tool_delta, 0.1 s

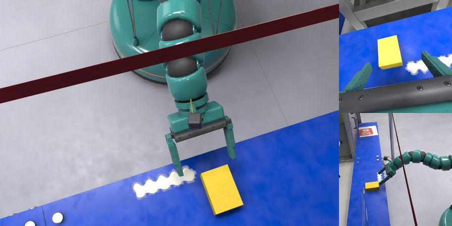R 86 758 156, 24 62 -74, -95 -1 -32, 110. Camera 830, 1 94 33, 100 -1 0

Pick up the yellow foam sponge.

R500500500
